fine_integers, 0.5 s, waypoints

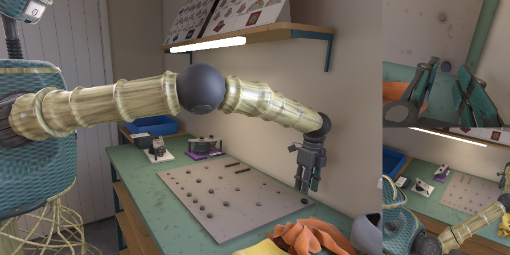R 941 -493 78, -1 2 -100, 100 -3 -1, 35. Base. Camera 236 -998 499, 42 87 -26, 90 -43 0
94135,-49252,7764,-22389,-21775,-73,3455,0,0,0

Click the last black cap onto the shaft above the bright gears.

94035,-49511,2897,-22439,-21797,-55,3455,4,4,0
